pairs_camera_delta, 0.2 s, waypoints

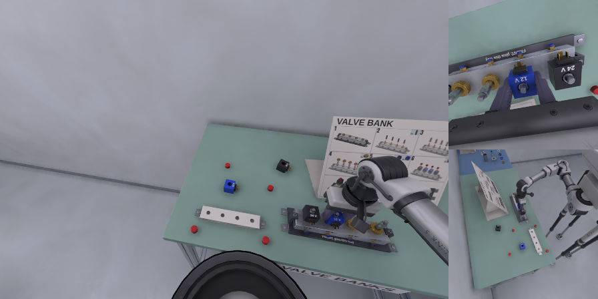R 331 203 546, 0 69 72, -98 -14 13, 38. Base. Camera 614, 0 -69 -72

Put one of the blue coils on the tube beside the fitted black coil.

position x=+0 y=+2 z=+2 rotation rx=+0.1 ry=+0.1 rz=+0.0 grip=+12 | base forward=+0 left=+0 turn_left=+0.0
